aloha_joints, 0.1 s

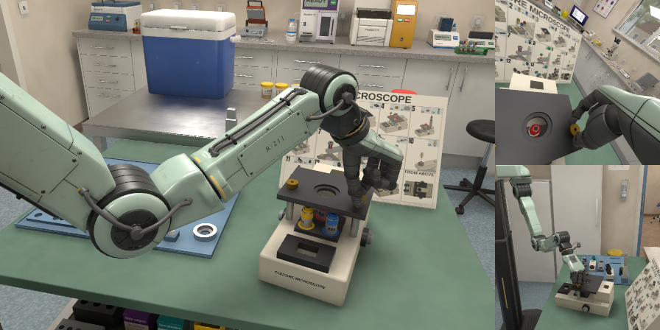R joints 62 32 86 -2 -80 2, 420 -607 170, 1 -2 -100, 43 -90 2, 2, tips 7 40 150, 33 69 151, 8 54 84, -14 50 75. Torso joints 743. Camera -233 -367 561, 89 -2 -45, -1 -100 3
[1.080, 0.558, 1.494, -0.027, -1.388, 0.043, 0.02, 0.007, 0.040, 0.150, 0.033, 0.069, 0.151, 0.008, 0.054, 0.084, -0.014, 0.050, 0.075, 0.743]

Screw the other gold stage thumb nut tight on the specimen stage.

[1.080, 0.557, 1.493, -0.027, -1.388, 0.044, 0.00, 0.020, 0.049, 0.147, 0.027, 0.061, 0.147, 0.008, 0.054, 0.083, -0.014, 0.050, 0.075, 0.743]
